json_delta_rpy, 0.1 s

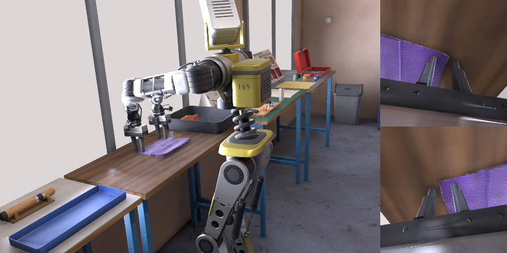R 493 -180 14, -9 0 -100, -100 3 9, 30. L 500 23 15, -8 0 -100, 100 -2 -8, 30. Base. Camera -530 1356 614, 46 -84 -29, -88 -47 -7

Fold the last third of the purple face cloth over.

{"right": {"position": {"x": -2.6, "y": 0.1, "z": -0.4}, "rotation": {"roll": 0.1, "pitch": -0.1, "yaw": 0.0}, "grip": 0.19}, "left": {"position": {"x": -2.0, "y": 0.3, "z": -0.6}, "grip": 0.20}}
